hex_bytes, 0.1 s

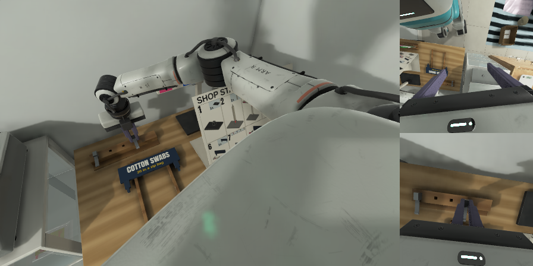R -264 524 420, -8 98 15, 87 0 49, 13. L -307 110 -21, 0 100 0, -70 0 -72, 128. Base. Head -46 50. Camera 571, 0 76 65, 100 0 0

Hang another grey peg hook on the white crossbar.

81681A73C800800800FFF800800800800800800000800800800800800
